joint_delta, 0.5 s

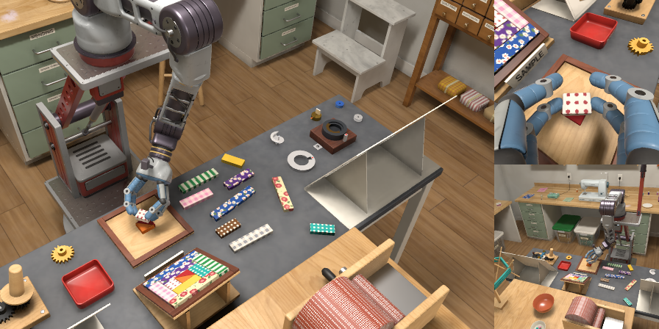R joints -3 73 131 49 -67 112, 540 -154 73, 44 -67 -59, -84 -54 -1, 32, tips 18 -24 146, 18 24 147, -18 25 147, -18 -25 147. Torso joints 614. Base. Camera 1393 -540 1200, -53 46 -72, 62 78 5

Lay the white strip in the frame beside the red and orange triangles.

R512486394742614414501t500500500i500500500m500488497r500512497 B500500500
